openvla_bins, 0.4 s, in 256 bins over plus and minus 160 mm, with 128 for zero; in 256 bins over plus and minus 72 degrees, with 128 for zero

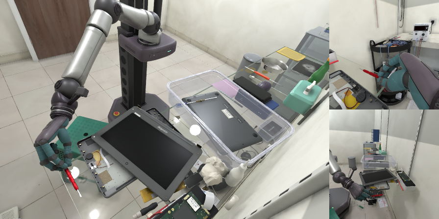R -279 152 499, 38 92 7, -47 26 -84, 1, tips 17 39 124, 24 53 124, 7 58 126, -10 41 63, -22 39 57. Camera 503, 12 -71 -70

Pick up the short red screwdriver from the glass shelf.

128 128 128 128 128 128 49 127 119 128 128 134 129 128 131 128 128 128 130 128 128 129
